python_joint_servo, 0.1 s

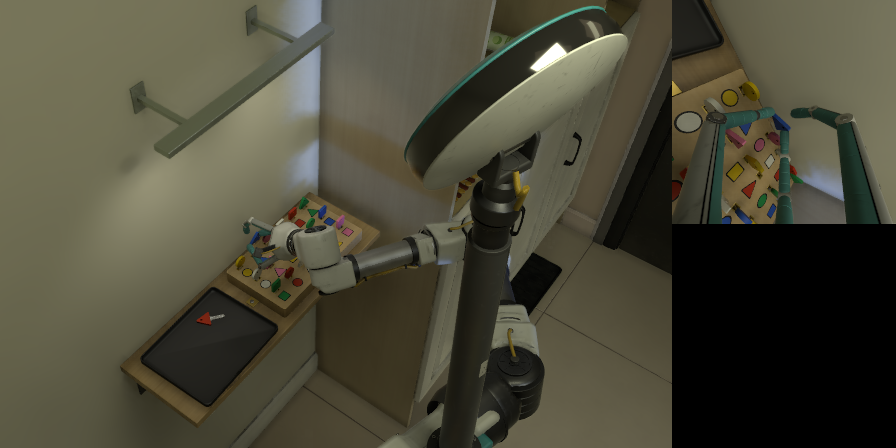R joints 85 43 -87 117 31 -74 120, 745 -108 92, 80 6 -60, 49 -64 59, 31, tips 0 -23 200, 16 9 199, -20 12 200. Torso joints 298. Base. Camera -318 538 1514, 51 -43 -74, -62 -78 3
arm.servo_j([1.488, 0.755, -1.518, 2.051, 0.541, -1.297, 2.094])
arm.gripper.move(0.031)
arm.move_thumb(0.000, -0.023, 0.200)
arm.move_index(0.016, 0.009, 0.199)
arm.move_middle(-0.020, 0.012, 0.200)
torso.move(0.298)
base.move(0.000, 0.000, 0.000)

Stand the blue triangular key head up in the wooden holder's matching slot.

arm.servo_j([1.545, 0.696, -1.502, 1.997, 0.710, -1.394, 2.046])
arm.gripper.move(0.015)
arm.move_thumb(0.000, -0.019, 0.199)
arm.move_index(0.015, 0.009, 0.198)
arm.move_middle(-0.016, 0.008, 0.198)
